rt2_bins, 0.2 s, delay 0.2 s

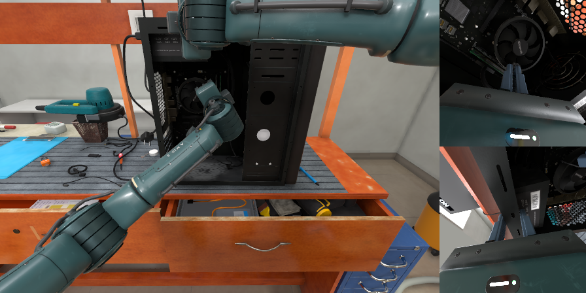R 631 73 1377, 96 29 0, 0 0 -100, 30. L 711 31 1208, 98 19 2, -11 47 87, 4. Base. Head 0 29. Camera 122 0 1360, 88 0 -48, 0 -100 0

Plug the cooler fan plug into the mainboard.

0 128 128 128 128 128 128 255 128 128 128 126 128 128 245 128 128 128 128 128
